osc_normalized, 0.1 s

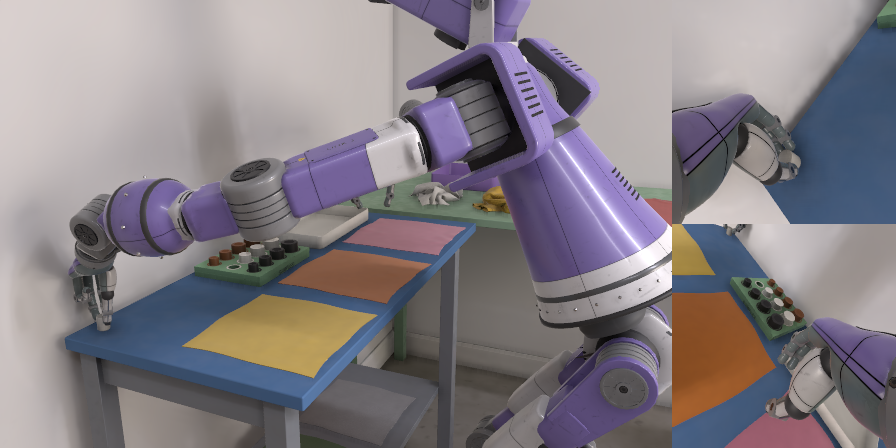R 433 -222 123, 0 0 -100, 84 54 0, 50, tips 15 15 124, 23 79 125, 6 79 125, -10 40 66. L 667 383 30, 0 0 -100, -93 38 0, 17, tips 15 -29 125, 24 -60 126, 7 -64 126, -10 -40 66. Base. Camera -226 1071 484, 49 -83 -27, -86 -50 -2

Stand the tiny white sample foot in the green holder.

[0.000, 0.000, 0.000, 0.000, 0.000, 0.000, -0.04, 0.000, 0.000, 0.000, 0.000, 0.000, 0.000, 0.000, 0.000, 0.000, 0.000, 0.000, 0.000, 0.000, 0.000, 0.000, 0.000, 0.000, 0.000, 0.98, 0.003, -0.039, -0.007, -0.005, 0.013, -0.005, -0.004, 0.015, -0.001, 0.000, 0.000, -0.007, 0.000, 0.000, 0.000]
